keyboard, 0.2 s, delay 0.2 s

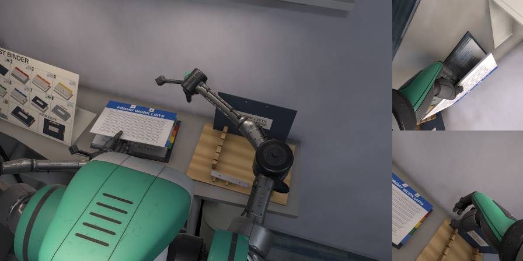R 20 910 901, 1 99 10, 5 -10 99, 18, tips 15 30 124, 24 64 126, 7 63 125, -10 40 66, -21 39 59. L -241 1107 867, 36 -6 93, 11 -99 -10, 0, tips 15 -38 124, 21 -53 126, 3 -51 124, -13 -48 121, -27 -49 110. Base. Camera 2050, 4 77 63, 100 -5 0

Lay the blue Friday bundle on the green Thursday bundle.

L> a1 f4 w1
